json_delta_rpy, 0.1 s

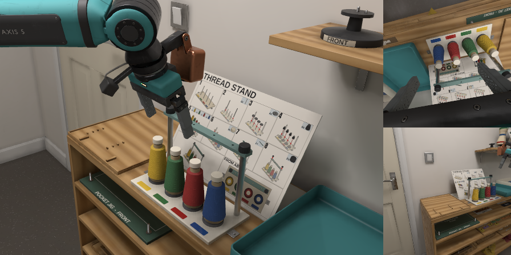R 359 -452 304, 33 -9 -94, 29 96 0, 110. Camera -221 -841 648, 77 44 -46, 52 -86 4

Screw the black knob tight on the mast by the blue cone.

{"done": true}
